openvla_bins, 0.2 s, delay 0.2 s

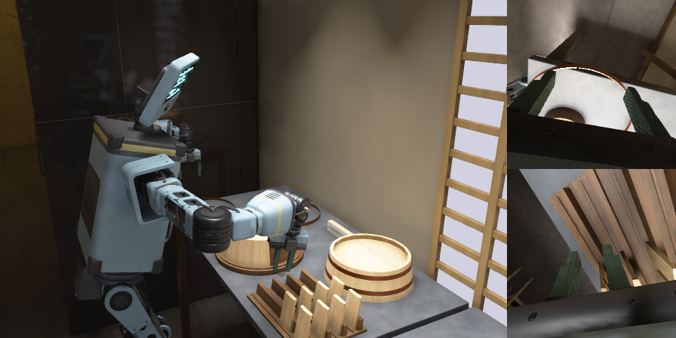R 86 299 1426, -17 94 30, 97 10 23, 30. L -312 29 2283, 2 95 30, 89 -16 44, 88. Base. Camera 884, -1 -95 -32

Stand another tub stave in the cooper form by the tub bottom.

135 137 104 127 110 122 68 128 128 128 128 128 128 204 128 128 128
